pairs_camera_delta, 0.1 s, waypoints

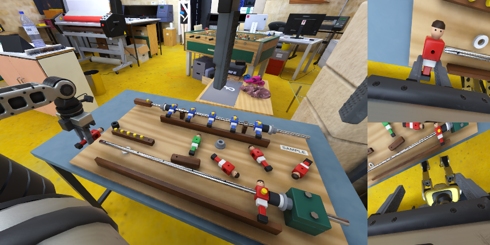R 96 -34 145, 0 78 63, 84 34 -42, 110. L -373 66 545, -2 81 59, 93 23 -29, 25. Base. Head 33 39. Camera 482, 0 -78 -63

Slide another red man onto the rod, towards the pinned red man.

R: position x=+0 y=+1 z=+0 | L: position x=-6 y=+19 z=+13 rotation rx=+0.0 ry=-0.3 rz=-0.1 grip=-24 | base forward=+0 left=+0 turn_left=-0.1 | head pan=+0.0 tilt=-0.1
